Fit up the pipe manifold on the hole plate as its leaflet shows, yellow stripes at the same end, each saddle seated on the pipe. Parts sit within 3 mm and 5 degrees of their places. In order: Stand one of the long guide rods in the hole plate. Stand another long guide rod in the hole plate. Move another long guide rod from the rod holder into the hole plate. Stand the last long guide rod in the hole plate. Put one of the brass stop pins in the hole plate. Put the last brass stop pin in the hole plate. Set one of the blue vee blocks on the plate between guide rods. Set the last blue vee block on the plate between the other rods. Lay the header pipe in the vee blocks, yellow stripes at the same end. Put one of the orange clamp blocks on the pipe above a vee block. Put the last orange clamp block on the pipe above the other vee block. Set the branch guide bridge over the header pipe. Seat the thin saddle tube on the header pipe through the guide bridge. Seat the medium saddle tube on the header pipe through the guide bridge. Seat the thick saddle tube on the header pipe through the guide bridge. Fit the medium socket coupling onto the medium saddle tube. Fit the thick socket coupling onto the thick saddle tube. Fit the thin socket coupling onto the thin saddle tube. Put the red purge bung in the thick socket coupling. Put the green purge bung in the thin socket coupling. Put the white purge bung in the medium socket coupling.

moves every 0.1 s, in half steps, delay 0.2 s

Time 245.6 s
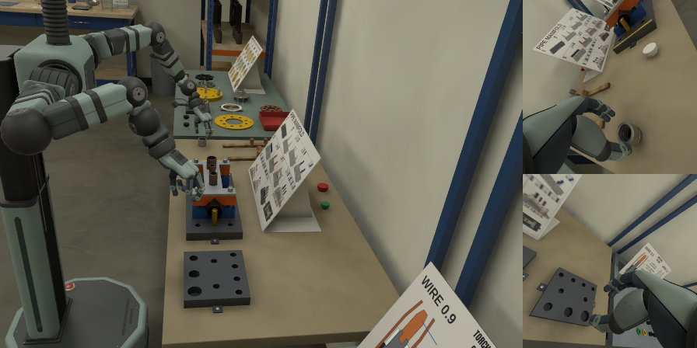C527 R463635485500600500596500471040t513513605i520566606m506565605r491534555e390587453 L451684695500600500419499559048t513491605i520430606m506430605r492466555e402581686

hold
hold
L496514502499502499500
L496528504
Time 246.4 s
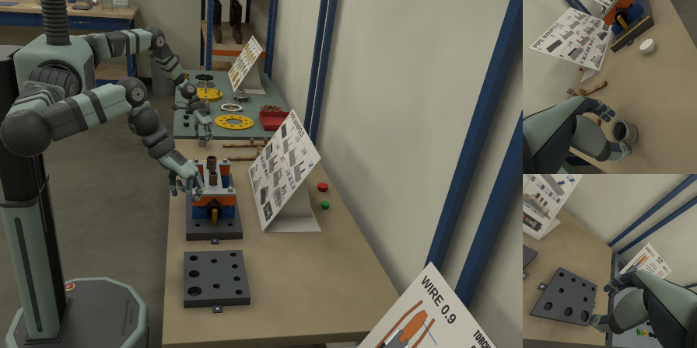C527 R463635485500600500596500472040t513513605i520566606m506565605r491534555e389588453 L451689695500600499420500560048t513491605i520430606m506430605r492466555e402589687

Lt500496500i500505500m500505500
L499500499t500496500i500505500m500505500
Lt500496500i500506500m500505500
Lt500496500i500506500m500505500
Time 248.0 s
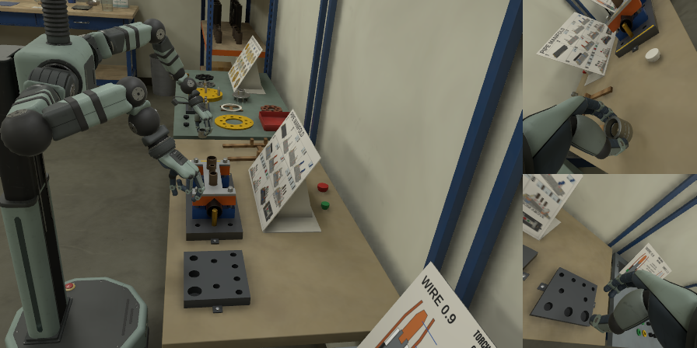C527 R463635485500600500596500472040t513513605i520566606m506565605r491534555e389588453 L451676690501600499420501560030t513483605i520440605m505440605r492466550e403573684

L514454399i500506499r500499498
L515468395
L515470392
L514472393
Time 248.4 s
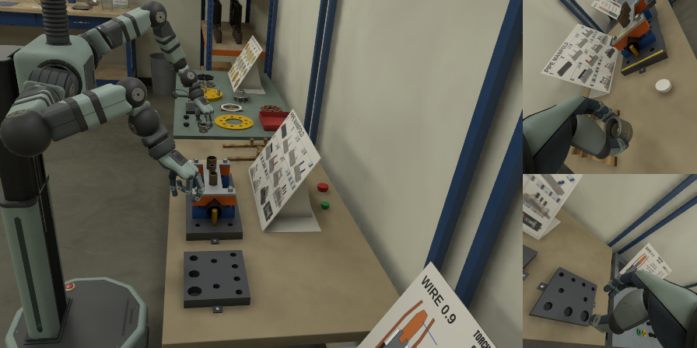C527 R463635484500600500596500472040t513513605i520566606m506565605r491534555e389588453 L455666670501600500420501560030t513483605i520440605m505440605r492465548e407559673

L514472393r500499499
L515474392
L517474393e513472436
L515474395500500500500e511474434
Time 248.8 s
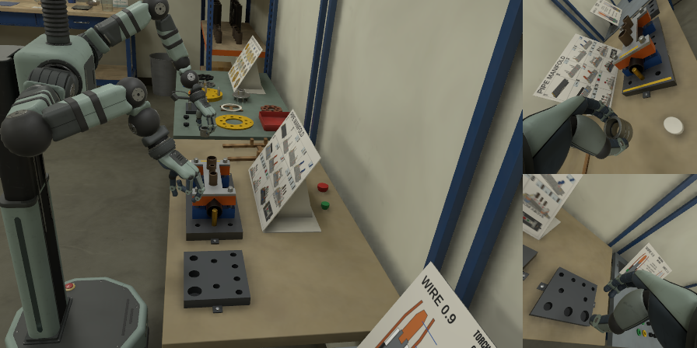C527 R463635484500600500596500472040t513513605i520566606m506565605r491534555e389588453 L459660645500600499420501560030t513483605i521440605m505440605r492464547e411551659

L515472392e508474429
L514472393e507478428
L514472393
L515474395t502488498
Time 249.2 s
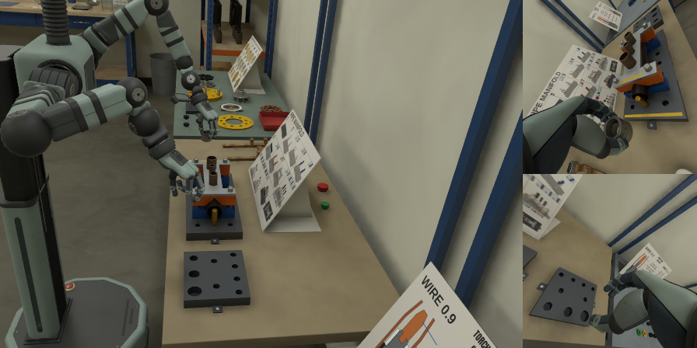C527 R463635484500600500596500472040t513513605i520566606m506565605r491534555e389588453 L463655625500600500420501560030t513483605i521440605m505440605r492464547e413546645

L515474395
L514472396
L515472395
L515474395500500500500e495500441
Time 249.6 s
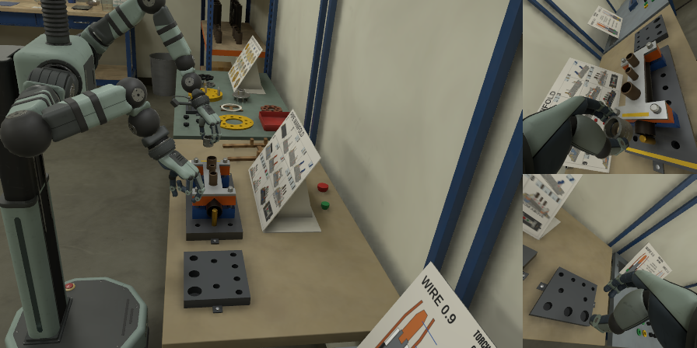C527 R463635484500600500596500472040t513513605i520566606m506565605r491534555e389588453 L467649600500600500420501560030t513483605i521440605m505440605r492464547e412543629

L514474393e500506467
L515474395e509514484
L514476396e515520481
L515486395e522534474
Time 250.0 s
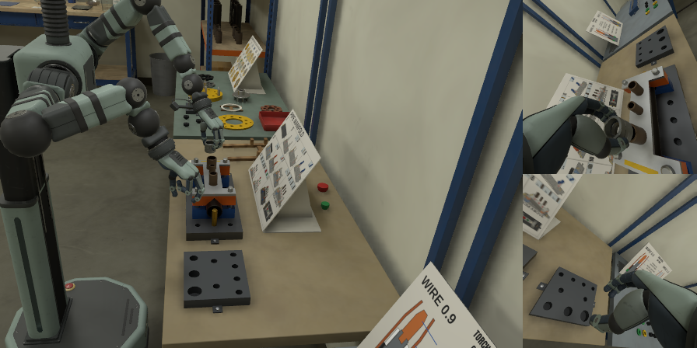C527 R463635484500600500596500472040t513513605i520566606m506565605r491534555e389588453 L471645577500600500420500560030t514483605i521440605m505440605r492464547e412544621

L513500398e529548472
L508522423e535560480
L505536453e534560490
L502528483e522540496
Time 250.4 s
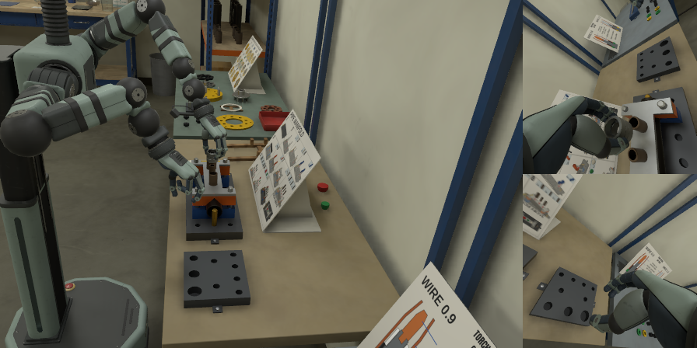C527 R463635484500600500596500472040t513513605i520566606m506565605r491534555e389588453 L474646560500600500420500560030t514483605i521440605m505440605r492464547e417552616

Le510518498
L497498503
hold
hold
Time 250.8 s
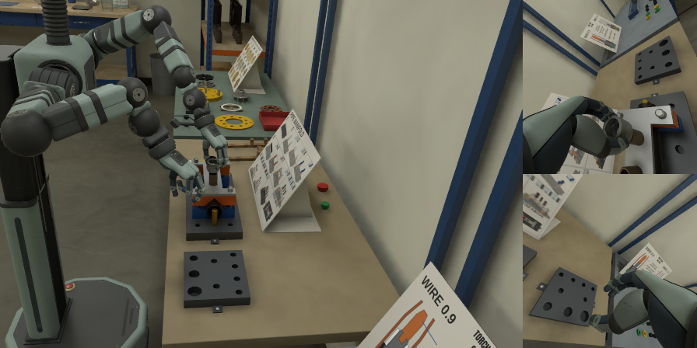C527 R463635484500600500596500472040t513513605i520566606m506565605r491534555e389587453 L474650557500600500420500560030t514483605i521440605m505440605r492464547e420557616

hold
hold
hold
L496498504
L496498507
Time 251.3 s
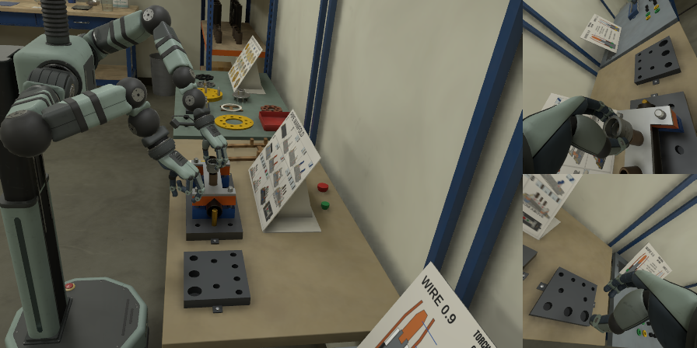C527 R463635484500600500596500472040t513513605i520566606m506565605r491534555e389587453 L474650557500600500420500560030t514483605i521440605m505440605r492464547e420557616

hold
hold
hold
L500500506497500503500
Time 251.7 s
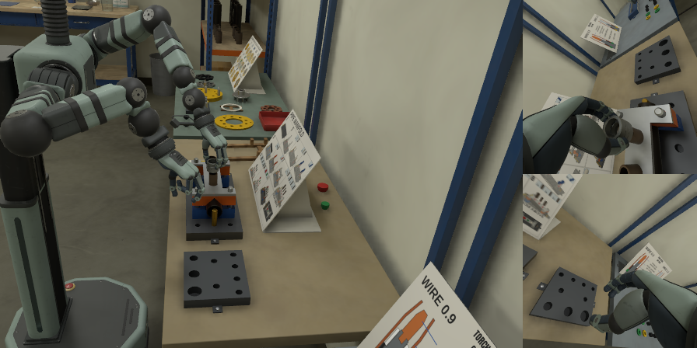C527 R463635484500600500596500472040t513513605i520566606m506565605r491534555e389587453 L474650558500600500420500560030t514483605i521440605m505440605r492464547e420557617

L503504508492500506500
L503510508
L500512506
L497514500
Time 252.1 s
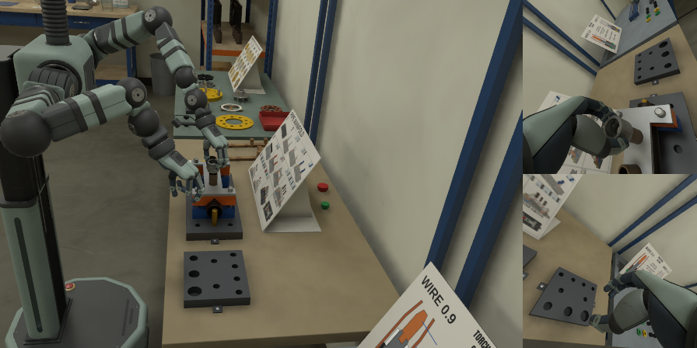C527 R463635484500600500596500472040t513513605i520566606m506565605r491534555e389587453 L475651559498600496420500559030t514483605i521440605m505440605r492464547e421559619

L496514499
L496516499
L496514502
L497508503
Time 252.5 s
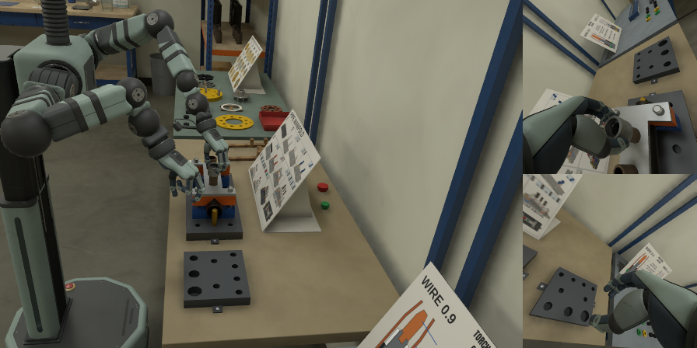C527 R463635484500600500596500472040t513513605i520566606m506565605r491534555e389588453 L475654558498600496420500560030t514483605i521440605m505440605r492464547e422561618

hold
hold
hold
L497500503t500494499i499504500m500502500
Lt501500500i500500501m500501500
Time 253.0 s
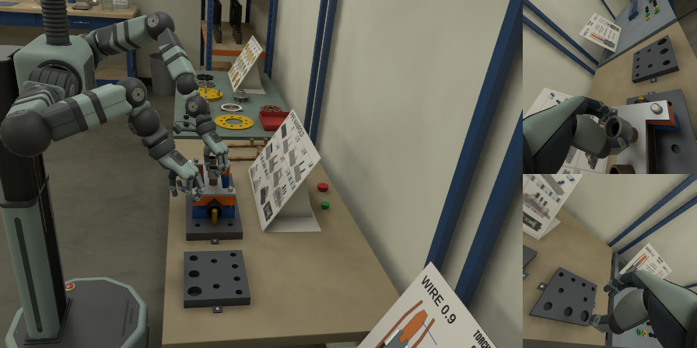C527 R463635484500600500596500472040t513513605i520566606m506565605r491534555e389587453 L475656558498600496420500560031t514483605i521439606m505440605r492464547e423562618

Lt500501500i500499500m500499500
hold
Lt500501500i500499499m500499500
Lm500498500
Lt500505500i500495500m500495500
Lt499505500i500494500m500494500r500501504
Lt499503500i499496500
Lr500501505
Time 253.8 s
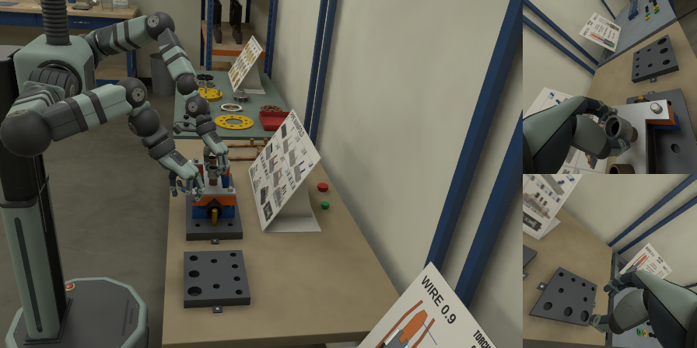C527 R463635484500600500596500472040t513513605i520566606m506565605r491534555e389587453 L475656558498600496420500560039t514487605i521435605m505436605r492464547e423562618

Lr500501504
Lr500501504
L499484501
L499458501
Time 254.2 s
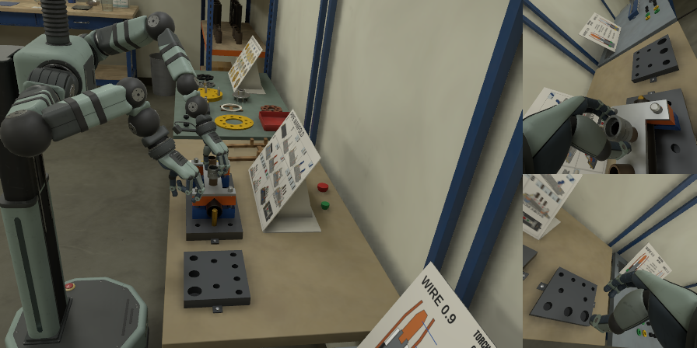C527 R463635484500600500596500472040t513513605i520566606m506565605r491534555e389587453 L475656558498600496420500560044t513489605i520432605m506433605r492466554e423562618

L498434511t500503500i500497500m500496500
L497420524t500505500i500495500m500494500
L496420545i500495500
L499428567
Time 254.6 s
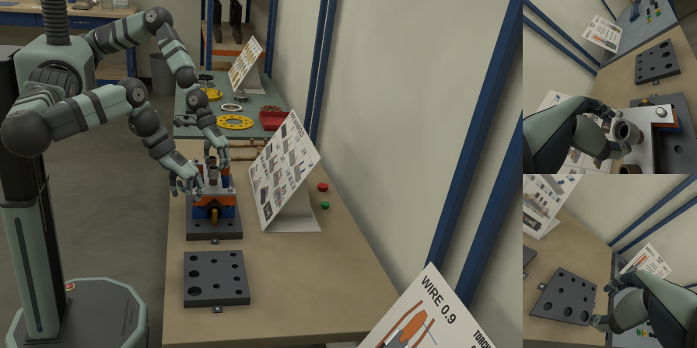C527 R463635484500600500596500472040t513513605i520566606m506565605r491534555e389588453 L475646560498600496420500560047t513490605i520431605m506430605r492466555e419554621

L499436584
L500444592
L500450595501500499500
L500454595
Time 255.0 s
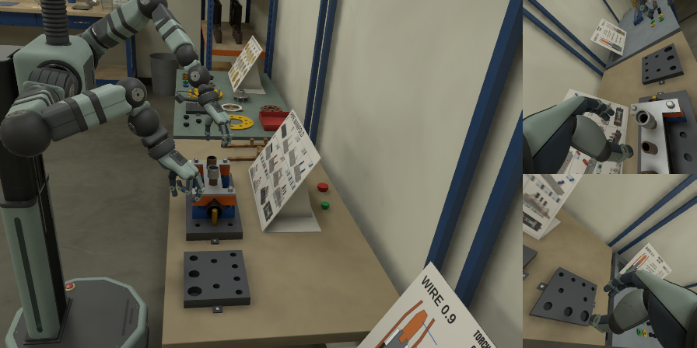C527 R463635484500600500596500472040t513513605i520566606m506565605r491534555e389587453 L475632574498600496420501560054t513494605i520427605m506427605r492466555e413544634

L499458586503500500500e471482561
L497466571
L499476548
L498490523
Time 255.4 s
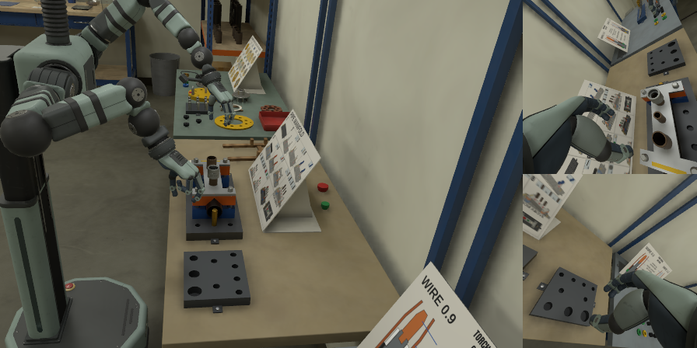C527 R463635484500600500596500472040t513513605i520566606m506565605r491534555e389588453 L475622593498600497420500560054t513494605i520427605m506427605r492466555e406539647

hold
hold
L499498501
B502500500
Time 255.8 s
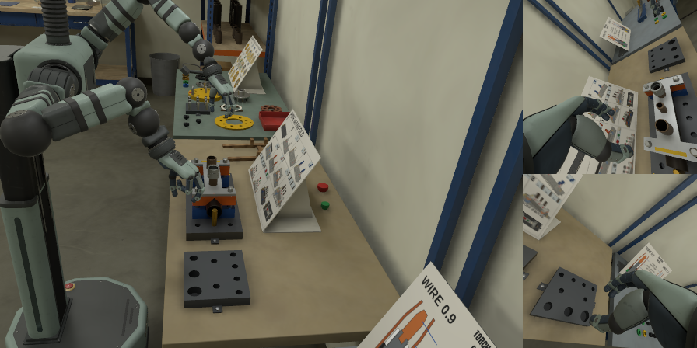C527 R463635484500600500596500472040t513513605i520566606m506565605r491534555e389588453 L475621596498600497420500560054t513494605i520427605m506427605r492466555e405539648

B508500500
B517500500
B527499500
B535499499
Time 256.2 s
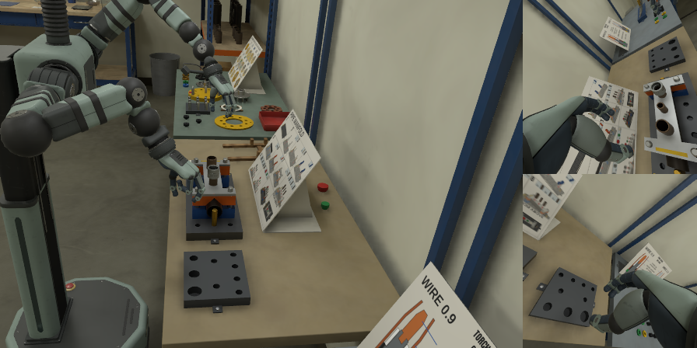C527 R465635485500600500596500472040t513513605i520566606m506565605r491534555e393587453 L478620596499600498420500560054t513494605i520427605m506427605r492466555e408539649

B542499499
B548499499
B553499500
B555499500
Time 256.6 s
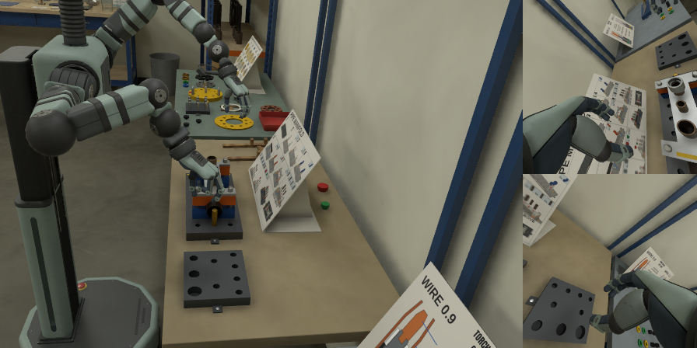C527 R482635486500600500596500472040t513513605i520566606m506565605r491534555e409587455 L495621598498600498420500560054t513494605i520427605m506427605r492466555e426539650

B557499499
B556499499
B553499499
B550499500
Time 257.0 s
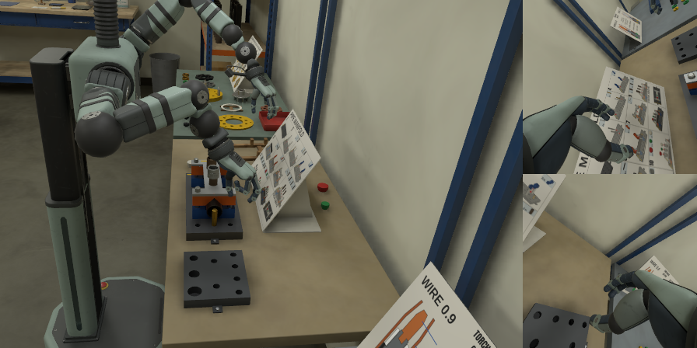C527 R502635489500600500596500472040t513513605i520566606m506565605r491534555e432588458 L516621601498600497420500560054t513494605i520427605m506427605r492466555e448539654

B545499500
B539499500
B530499499
B522500499
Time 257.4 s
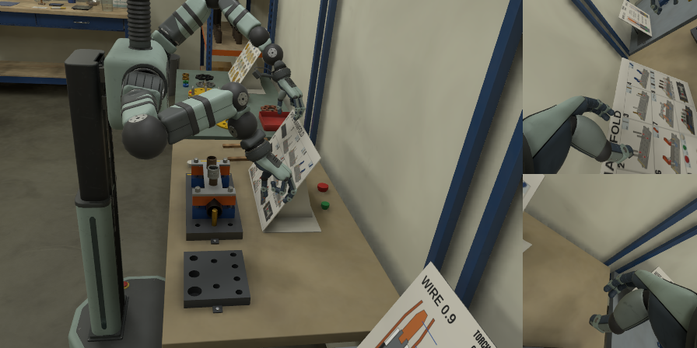C527 R523635492500600500596500471040t513513605i520566606m506565605r491534555e450588460 L536621603498600498420500560054t513494605i520427605m506427605r492466555e467538656

B513500500
hold
hold
hold
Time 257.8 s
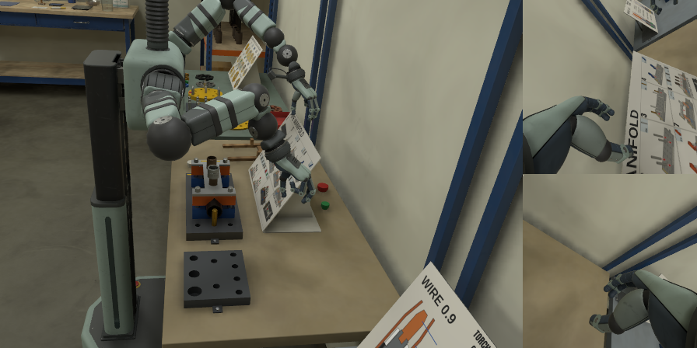C527 R531635493500600500596500471040t513513605i520566606m506565605r491534555e457588461 L544621604498600497420500560054t513494605i520427605m506427605r492466555e473538657

hold
hold
hold
hold
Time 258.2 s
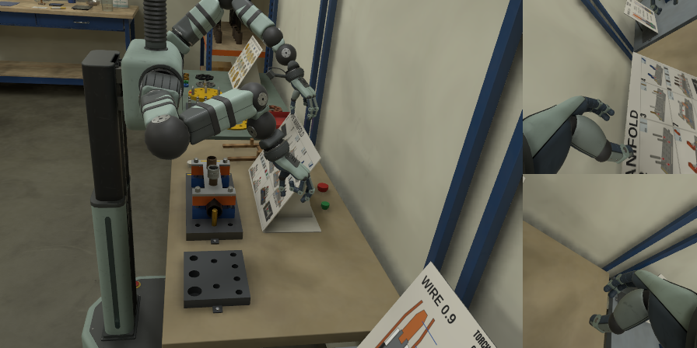C527 R530635492500600500596500471040t513513605i520566606m506565605r491534555e457588461 L543621604498600498420500560054t513494605i520427605m506427605r492466555e474539657

hold
hold
L495478517
L496462540
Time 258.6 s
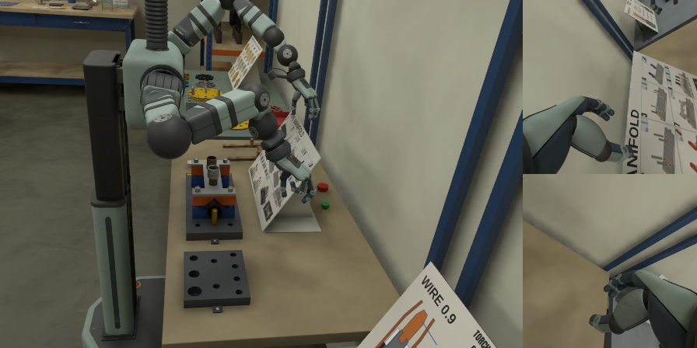C527 R530635492500600500596500471040t513513605i520566606m506565605r491534555e457588461 L544621604498600498420500560054t513494605i520427605m506427605r492466555e474539657

L495472574
L493496599
L492518612
L493530611501500499500
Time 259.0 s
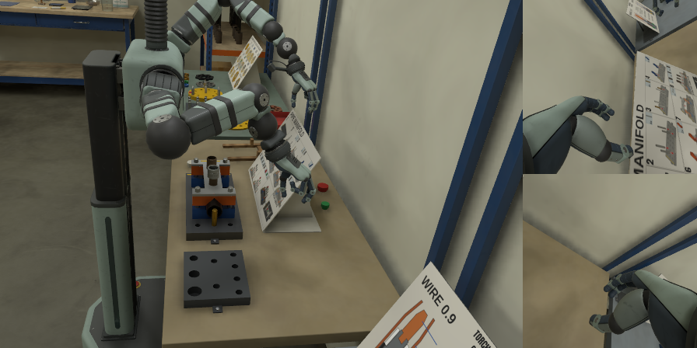C527 R530635492500600500596500471040t513513605i520566606m506565605r491534555e457588461 L543616614498600498420500560054t513494605i520427605m506427605r492466555e468537665

L493538608
L496538605
L496540605
L495544606
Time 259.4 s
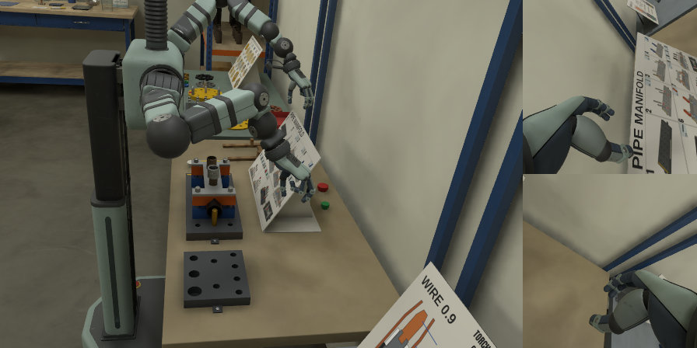C527 R530635493500600500596500471040t513513605i520566606m506565605r491534555e457588461 L542623637499600498420500560054t513494605i520427605m506427605r492466555e464541677

L496548605501500499500
L499552602e499544543
L500558595
L502568589
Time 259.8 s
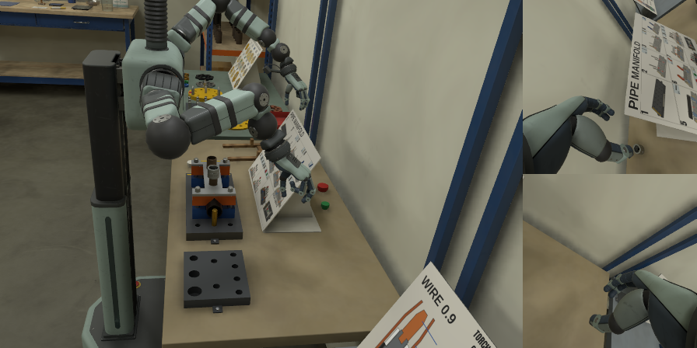C527 R530635493500600500596500471040t513513605i520566606m506565605r491534555e457588461 L542633659499600499420500560054t513494605i520427605m506427605r492466555e463549686

L506582571501500499500
L508594556
L506604538501498499500
L504606525
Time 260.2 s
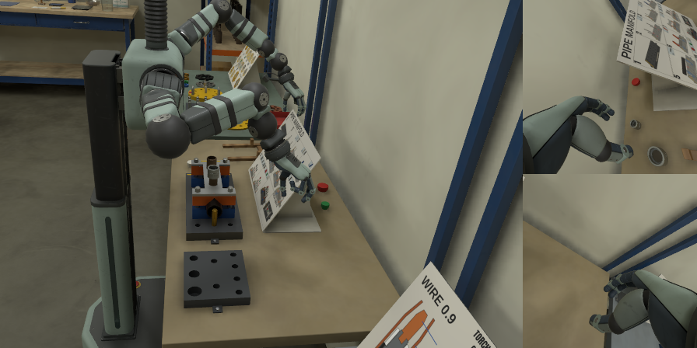C527 R530635493500600500596500471040t513513605i520566606m506565605r491534555e457588461 L543648675499600499420500560054t513494605i520427605m506427605r492466555e467561691

L502610515
L500608511
L499592504
L499570501
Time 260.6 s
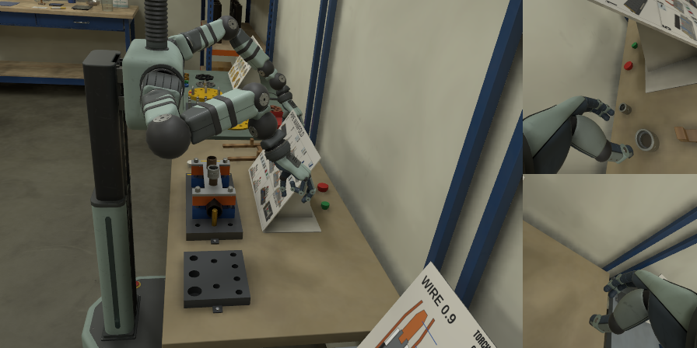C527 R530635493500600500596500471040t513513605i520566606m506565605r491534555e457588461 L544671681499600500420500560054t513494605i520427605m506427605r492466555e474578692

L499540499
hold
hold
hold
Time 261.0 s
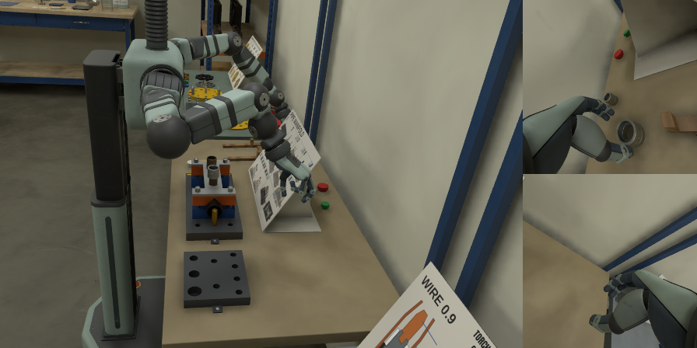C527 R530635493500600500596500471040t513513605i520566606m506565605r491534555e457588461 L544684681500600500420500559054t513494605i520427605m506427605r492466555e476586690

hold
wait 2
L499498499
hold
hold
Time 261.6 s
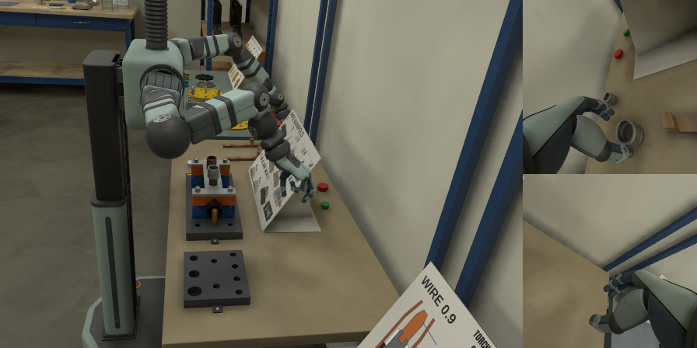C527 R530635493500600500596500471040t513513605i520566606m506565605r491534555e457588461 L544684681500600500420500559054t513494605i520427605m506427605r492466555e476586690

hold
L497512500
L497528500
L497536500
L497532500i500502500m500502500
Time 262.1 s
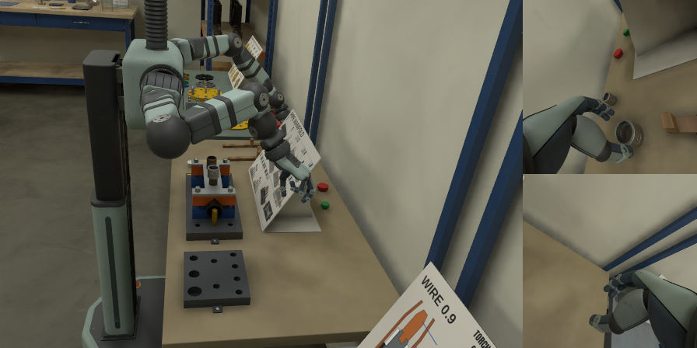C527 R530635493500600500596500471040t513513605i520566606m506565605r491534555e457588461 L544686681500600500420500559054t513494605i520427605m506427605r492466555e477588690

L497522500t500496500i500505500m500505500
L497512500
Li500505500m500505500
Lt500497500i500505500m500505500
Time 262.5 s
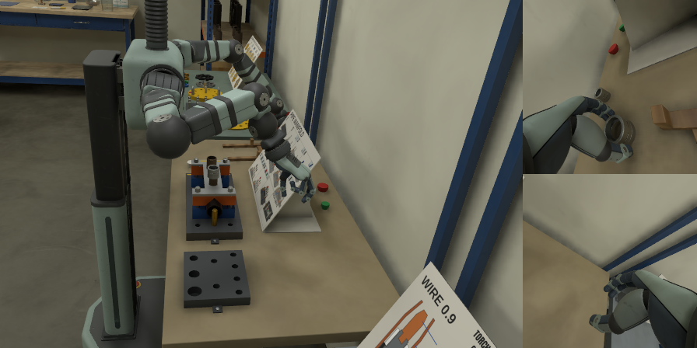C527 R530635493500600500596500471040t513513605i520566606m506565605r491534555e457588461 L544692681500600500420500559048t513491605i520431605m506431605r492466555e478593689

Lt500496500i500505500m500505500
Li500505500m500505500
Lt500496500i500505500m500502500
Li500501500
Lt500492499i500502499m500502499r500500498
Lt500488498i499504499m500504499
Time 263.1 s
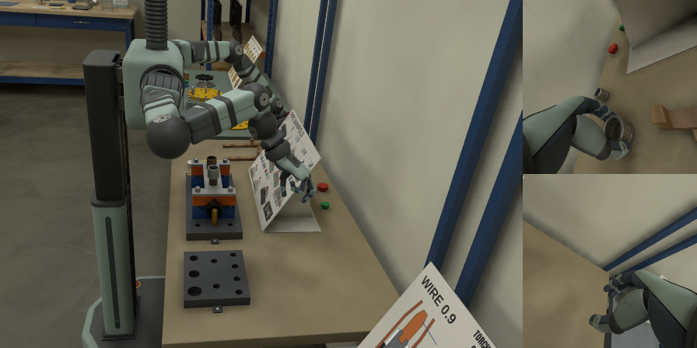C527 R530635493500600500596500471040t513513605i520566606m506565605r491534555e457588461 L544692681500600500420500559039t513488605i520436605m505436605r492466554e478593689

L499496501i499505499r500500497
L499484501t501488498i499507499m500507499
L497466500r500500498
L494434497499504499500r500500498e481448515
L487404493499506499500r500500498
L471394484500514500500
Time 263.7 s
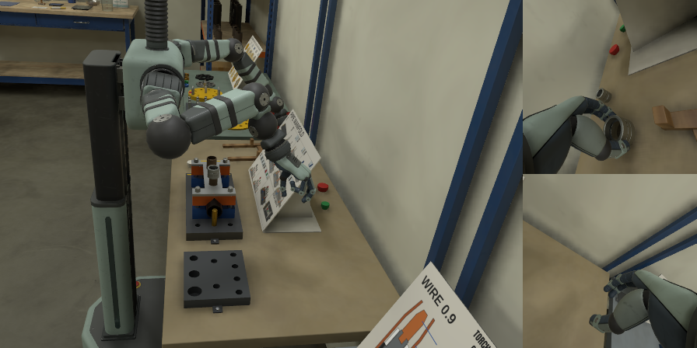C527 R530635493500600500596500471040t513513605i520566606m506565605r491534555e457588461 L544688681500600500420500560038t513487605i520437605m505437605r492466551e476587691

L455400475501524501500r500499498
L442420466500532500500
L432442459500538500500
L427464455500540500500r500499499
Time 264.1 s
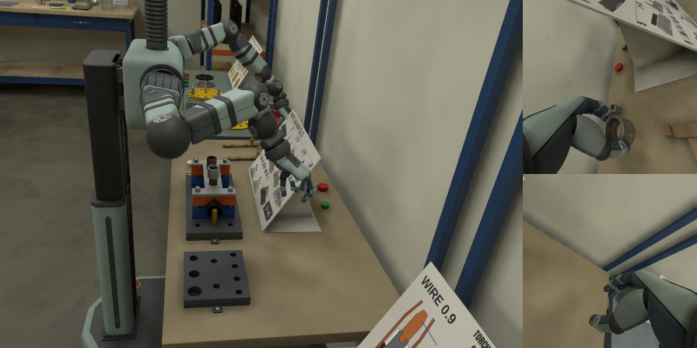C527 R530635493500600500596500471040t513513605i520566606m506565605r491534555e457588461 L537667677501600500428500569038t513487605i520437605m505437605r492466549e469569693

L429474451501540501500
L428480445501540501500
L428480439500542500500
L428480434499542501500
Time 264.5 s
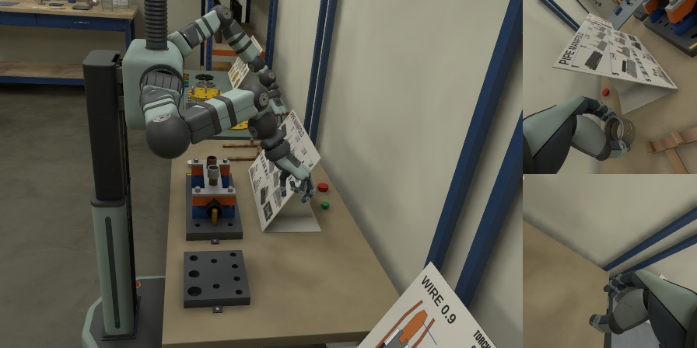C527 R530635493500600500596500471040t513513605i520566606m506565605r491534555e457588461 L523660667501600500450500586038t513487605i520437605m505437605r492464548e464559692

L429480429499540501500
L430480422500540500500e503468473
L431480418500540500500e507470469
L433480414501540501500e514470461
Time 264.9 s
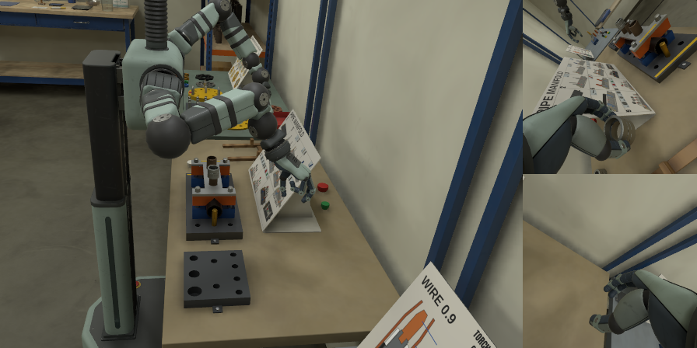C527 R530635493500600500596500471040t513513605i520566606m506565605r491534555e457588461 L509656653501600500477500597038t513487605i520437605m505437605r492464548e464551687

L434480407501540501500
L435482405500540500500
L438482402499538501500
L439482401499538501500
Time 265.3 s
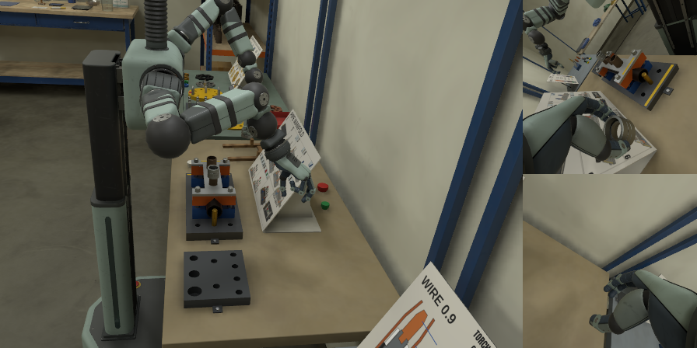C527 R530635493500600500596500471040t513513605i520566606m506565605r491534555e457588461 L496652634501600501506499600038t513487605i520437605m505437605r492464548e467545678

L442482400500536500500
L442482400500534500500
L443482399500534500500
L443486396499534501500
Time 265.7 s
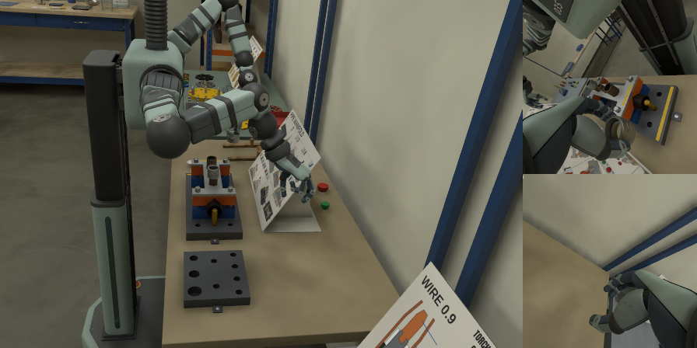C527 R530635492500600500596500471040t513513605i520566606m506565605r491534555e457588461 L484649613501600501532499595038t513487605i520437605m505437605r492464548e473541664

L448492400497532500500
L457504417499528499500
L468516440500520500500
L482514470499510501500
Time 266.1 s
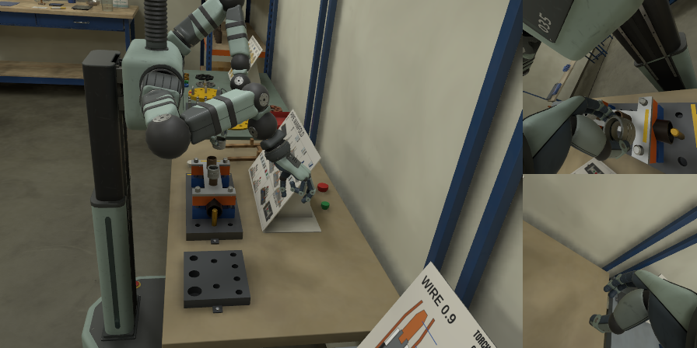C527 R530635492500600500596500471040t513513605i520566606m506565605r491534555e457587461 L473647591501600500554499584038t513487605i520437605m505437605r492464548e478540646

L491504492497504500500
hold
hold
hold
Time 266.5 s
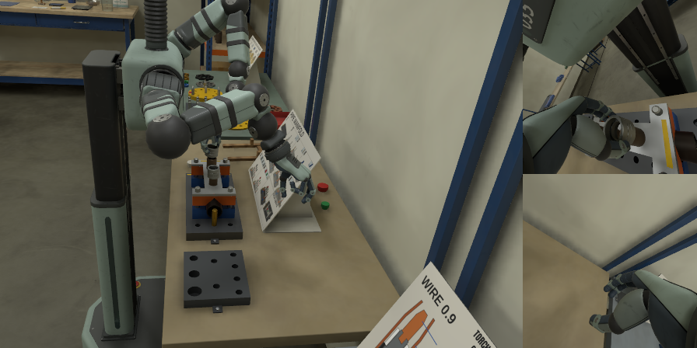C527 R530635492500600500596500471040t513513605i520566606m506565605r491534555e457587461 L470649585500600500560500580038t513487605i520437605m505437605r492464548e480542641

hold
L499500499500500497500
L499502499500500494500
L497502500498500493500
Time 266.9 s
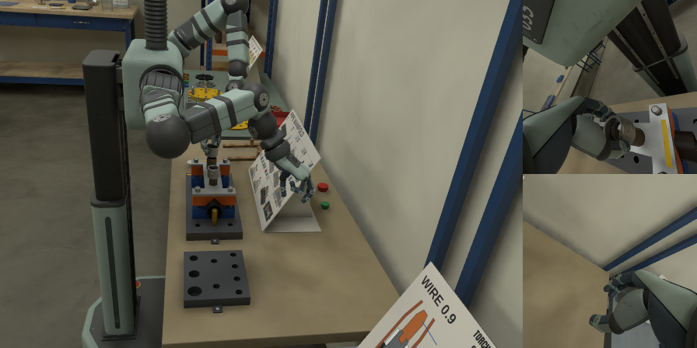C527 R530635492500600500596500471040t513513605i520566606m506565605r491534555e457588461 L470649585501600500560500580038t513487605i520437605m505437605r492464548e480542641

L497502500498500493500
L497506500
L497510500500500497500
L497514500
